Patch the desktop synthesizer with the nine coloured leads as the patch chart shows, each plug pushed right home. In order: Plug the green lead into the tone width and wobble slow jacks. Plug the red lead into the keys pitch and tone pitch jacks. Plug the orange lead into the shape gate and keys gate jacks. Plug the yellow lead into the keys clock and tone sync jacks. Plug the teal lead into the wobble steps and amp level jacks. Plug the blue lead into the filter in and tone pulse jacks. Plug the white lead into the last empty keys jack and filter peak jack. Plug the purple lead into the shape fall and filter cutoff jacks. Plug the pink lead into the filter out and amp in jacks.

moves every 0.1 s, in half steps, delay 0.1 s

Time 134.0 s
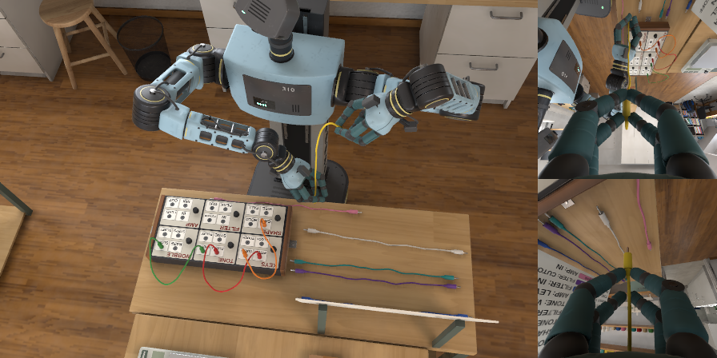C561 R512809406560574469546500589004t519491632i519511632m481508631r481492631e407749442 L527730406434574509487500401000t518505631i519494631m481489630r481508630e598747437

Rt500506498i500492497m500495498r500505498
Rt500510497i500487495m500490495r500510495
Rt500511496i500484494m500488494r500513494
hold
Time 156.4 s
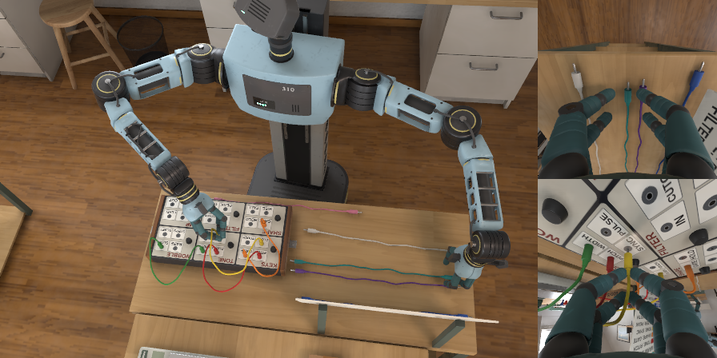C561 R442820383545575451574500568001t519493632i519510632m481506630r481494630e371767470 L602836358487599502487500401024t519517632i519477632m481470631r481530631e603771433

Lt500493499i500504500
Lt500494499i500504499
Lt500494498i500505499
Lt500495499
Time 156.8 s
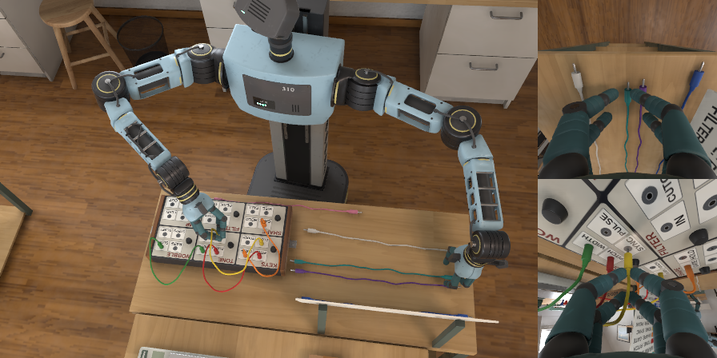C561 R442820383545575451574500568001t519493632i519510632m481506630r481494630e371767470 L602836358487599502487500401011t519509631i519482632m481470631r481530631e603771433

R499504501 L500502503t500496500i500506499m500505500r500495500
R499510501 L503512503t500497501i500505500
R499518501 L503522503i500505500m500505500r500495500
R499524501 L501528501i500504500m500505500r500495500
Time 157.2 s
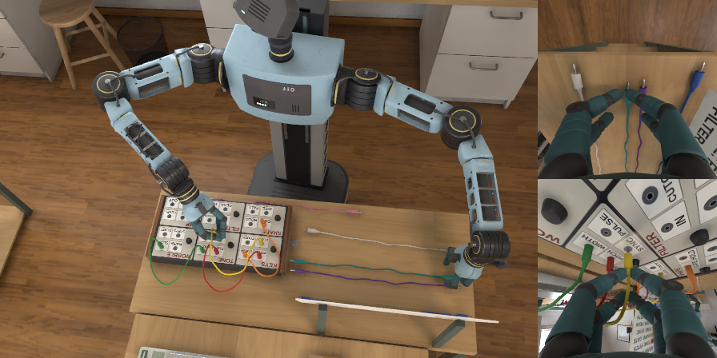C561 R442820383545575451574500568001t518493631i519510632m481506630r481494630e371767470 L603837358487599502487500401001t519504631i519488631m481474631r481526631e603772433

R499528501 L500528500i500505500m500505500r500495500
R500528500 L499524501i500505500m500505500r500495500
R499528501 L499516501i500505500m500505500r500495500
L497508500i500505500m500505500r500495500
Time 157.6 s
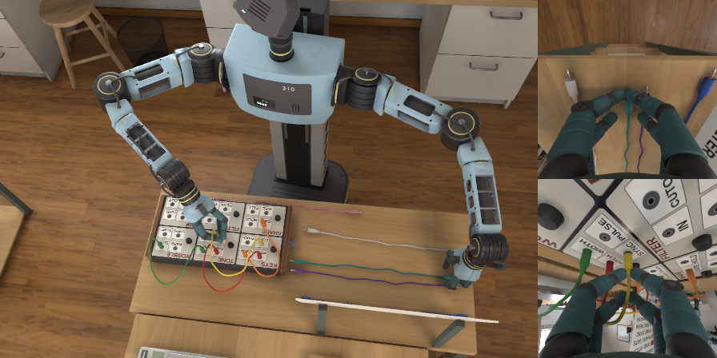C561 R442822383545575451573500568001t518493631i519510632m481506630r481494630e371768469 L603841358487599502487500401000t519504631i519491632m481479631r481522631e603772432

Li500505499m500505500r500495500
Lm500505500r500495500
L499500499501500499500m500505500r500495500
Lm500505500r500495500
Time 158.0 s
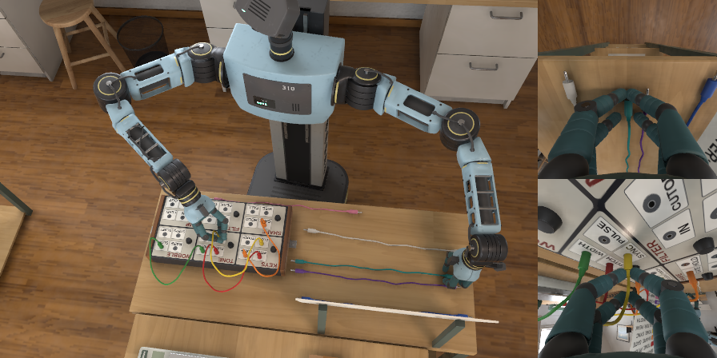C561 R442823383545575451573501568001t518493631i519510631m481506630r481494630e371768469 L603842358487599501487500401000t519505632i519492632m481485631r481515631e602772432

Lm500505500r500495500
Lm500505500r500495500
Lt500498499m500501499r500499499
Lt500494497i500509496m500506497r500494497
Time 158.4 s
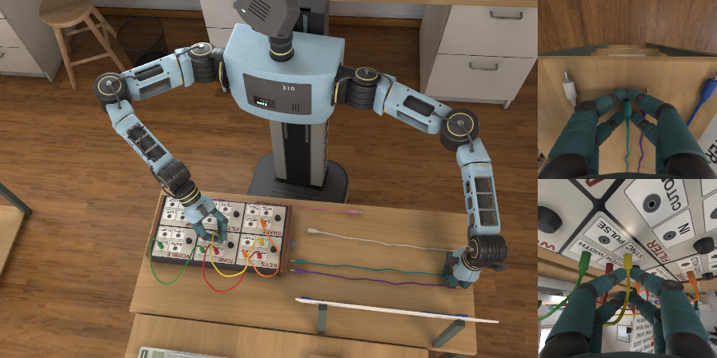C561 R442823383545575451573501568001t518493631i519510631m481506630r481494630e371768469 L603842358488599502487500401000t519505632i519492632m481489631r481512631e602772431

Lt500494497i500509496m500508496r500492496
Li500509496
hold
Lm500506498
